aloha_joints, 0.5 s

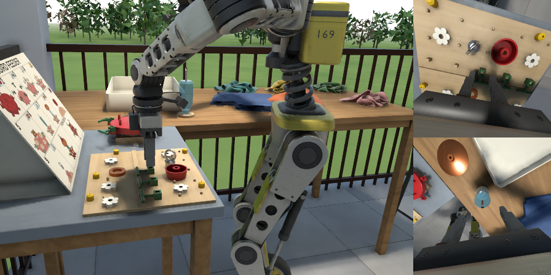R joints 128 61 -124 121 -74 82 -127, 368 -258 1047, 0 0 -100, 0 -100 0, 76. L joints 95 68 -125 113 -101 61 -112, 362 324 849, 0 0 -100, -37 93 0, 32. Torso joints 446. Base. Camera 157 1058 1163, 9 -94 -32, -99 -10 3
[1.655, 1.195, -2.180, 1.968, -1.761, 1.069, -1.949, 0.29, 2.242, 1.070, -2.156, 2.106, -1.298, 1.436, -2.216, 0.69, 0.446, 0.000, 0.000, 0.000]

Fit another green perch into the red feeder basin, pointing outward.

[1.593, 1.158, -2.189, 1.923, -1.791, 1.007, -1.944, 0.29, 2.242, 1.070, -2.156, 2.106, -1.298, 1.436, -2.217, 0.69, 0.446, 0.000, 0.000, 0.000]
